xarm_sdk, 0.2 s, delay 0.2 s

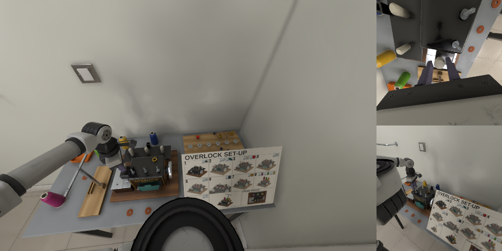R 531 290 169, 0 0 -100, -88 -47 0, 32. Base. Camera 250 -1 716, 69 -1 -72, -1 -100 0
arm.set_servo_cartesian([531.0, 290.3, 168.7, -179.9, 0.0, -61.7])
arm.set_gripper_position(246)
base.move(0.0, 0.0, 0.0)

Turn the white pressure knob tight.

arm.set_servo_cartesian([531.0, 290.3, 168.7, -179.9, 0.0, -55.0])
arm.set_gripper_position(0)
